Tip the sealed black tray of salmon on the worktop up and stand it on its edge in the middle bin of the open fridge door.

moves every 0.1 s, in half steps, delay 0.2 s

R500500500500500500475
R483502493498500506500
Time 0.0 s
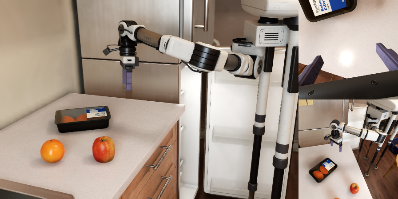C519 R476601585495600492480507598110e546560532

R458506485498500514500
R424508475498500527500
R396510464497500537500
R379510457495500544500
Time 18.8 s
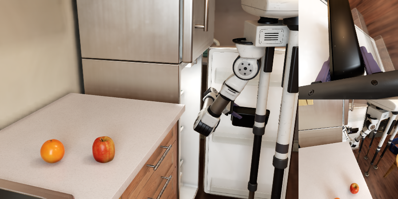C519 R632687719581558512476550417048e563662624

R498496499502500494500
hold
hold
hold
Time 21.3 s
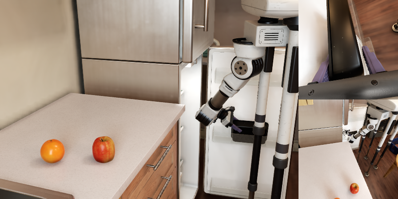C519 R635713726579561498476529407071e568657641

hold
R494494498
R487480496
R475462494
R464444493
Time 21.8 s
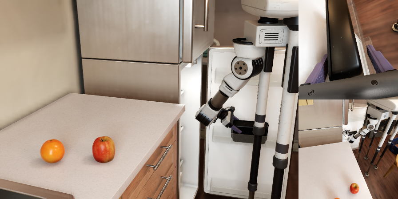C519 R634712726579561499476529407075e567657640

R456436487
R453436477e475504465
R454442459
R455450441498500499500
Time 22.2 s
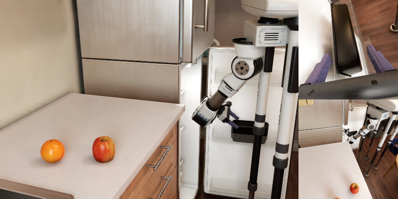C519 R627701723579562499476529407075e561656635

R455462426
R460472419
R470480426
R480488442
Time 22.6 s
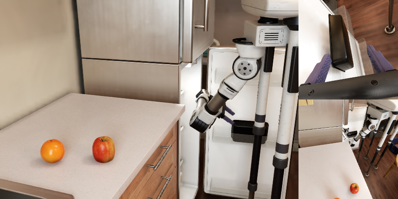C519 R618692711579561499477529407075e559661621

R488496463
R495498482
hold
hold
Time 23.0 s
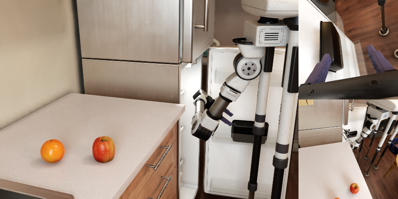C519 R614690701579561499477528407075e559663612

R500502500500500500500
hold
R500500500
hold
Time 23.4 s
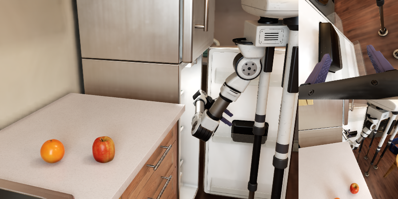C519 R614690701579561499476528407075e559663612

hold
hold
hold
hold
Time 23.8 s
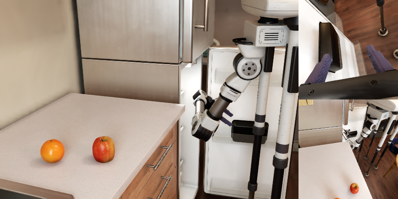C519 R614689701579561499476528407075e559663612

hold
hold
hold
hold
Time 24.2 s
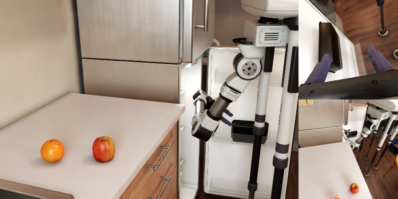C519 R614689701579561499476528407075e559663612

done
